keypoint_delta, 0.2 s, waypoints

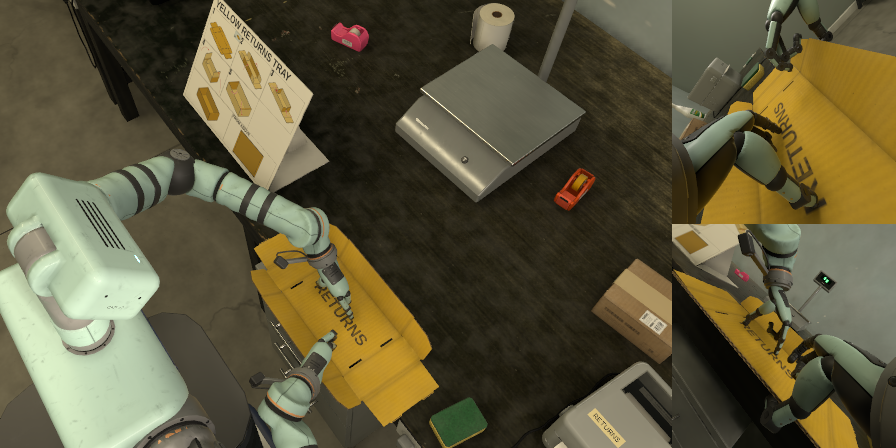R -23 1229 482, 12 91 39, 56 -39 73, 33, tips 13 7 92, 13 70 91, 5 36 63. L 3 1251 614, 1 100 0, -68 0 73, 61, tips 12 11 102, 13 -89 104, 5 -37 63. Base. Camera 2062, 0 84 55, 100 0 0

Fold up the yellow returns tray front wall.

R519480514503499502498503495t500502499i500500500m500500500 L498511502509499490489500512t497494501i500515503m500500500 B500500500
